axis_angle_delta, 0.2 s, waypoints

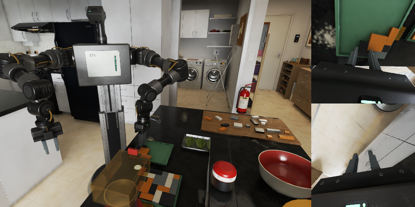R 589 -225 1012, 0 0 -100, -45 90 0, 30. L 521 197 948, 18 -10 -98, 86 -47 20, 30. Base. Camera 1329 118 1496, -92 18 -36, 19 98 0

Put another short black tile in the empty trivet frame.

right position: 0.0 0.0 0.0
left position: -0.9 1.0 3.5; rotation: 0.64 0.65 0.40 0.7
base: 0.0 0.0 0.0
